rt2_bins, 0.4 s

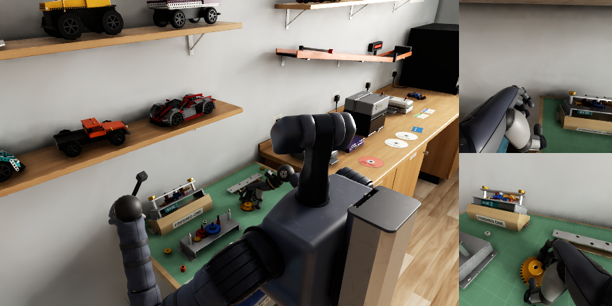R 519 -250 6, -5 57 -82, 100 10 0, 25, tips 17 19 107, 17 75 107, 6 43 74, -10 40 66, -22 39 60. L 560 227 192, 26 -55 -79, -91 -42 0, 22, tips 16 -21 106, 17 -72 108, 6 -43 74, -10 -41 66, -21 -39 59. Base. Camera -296 554 848, 67 -59 -45, -67 -75 -3

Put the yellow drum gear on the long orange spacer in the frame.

0 128 129 128 128 128 128 210 128 132 128 128 122 127 128 128 128 128 128 128 128 128 128 128 128 128 128 128 128 196 128 128 128 128 128 128 128 128 128 128 128 128 128 128 128 128 128 128
